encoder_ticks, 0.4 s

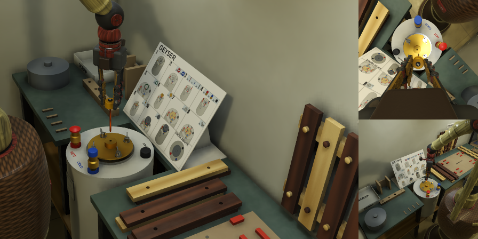R joints -11 -8 34 114 0 39 141, 424 77 208, 0 0 -100, -76 65 0, 32. Torso joints 265. Base. Camera 5 -1181 986, 40 75 -54, 90 -43 7
1923,1955,2440,3350,2050,2494,3653,32,265,0,0,2048

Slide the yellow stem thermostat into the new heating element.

1939,1960,2453,3358,2041,2470,3644,28,266,0,0,2048
